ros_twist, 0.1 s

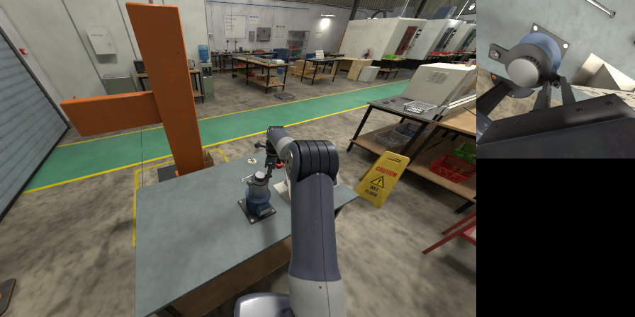R 639 43 1022, 0 0 -100, 97 -26 0, 21. Base. Camera 28 160 1580, 79 6 -61, 8 -100 0

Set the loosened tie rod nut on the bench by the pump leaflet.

twist: {linear: {x: 0.003, y: 0.008, z: -0.002}, angular: {x: 0.04, y: -0.02, z: -1.11}}
gripper: {position: 0.021}
cmd_vel: {linear: {x: 0.000, y: 0.000}, angular: {z: 0.00}}
